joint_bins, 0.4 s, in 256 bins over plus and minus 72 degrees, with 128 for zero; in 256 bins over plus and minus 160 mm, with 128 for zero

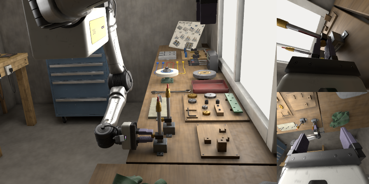R joints 101 41 -84 119 104 -98 80, 424 -146 488, 0 0 -100, 0 -100 0, 94. L joints 8 14 -97 88 -82 -93 -152, 242 -14 60, 100 -3 0, 0 -20 -98, 16. Torso joints 670. Camera 327 -931 555, -12 94 -33, 99 10 -7

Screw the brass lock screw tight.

128 128 128 128 128 128 128 255 127 128 130 128 127 129 146 85 128
